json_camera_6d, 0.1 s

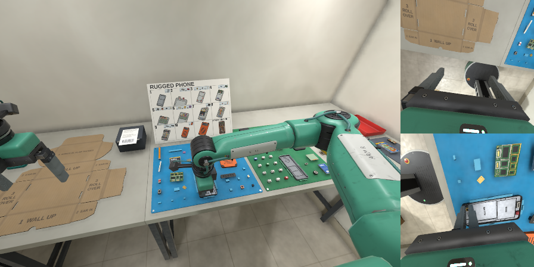R 6 214 585, -1 78 62, -20 -61 77, 7. L -390 110 371, 0 78 62, 98 -12 15, 110. Base. Camera 554, 0 -78 -62
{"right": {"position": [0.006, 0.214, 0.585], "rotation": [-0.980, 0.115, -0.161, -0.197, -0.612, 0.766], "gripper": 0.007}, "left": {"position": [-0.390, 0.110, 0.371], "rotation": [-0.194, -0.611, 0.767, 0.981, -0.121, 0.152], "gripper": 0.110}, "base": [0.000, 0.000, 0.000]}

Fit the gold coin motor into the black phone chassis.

{"right": {"position": [0.006, 0.215, 0.586], "rotation": [-0.980, 0.115, -0.161, -0.197, -0.612, 0.766], "gripper": 0.005}, "left": {"position": [-0.390, 0.110, 0.371], "rotation": [-0.194, -0.612, 0.767, 0.981, -0.120, 0.153], "gripper": 0.110}, "base": [0.000, 0.000, 0.000]}
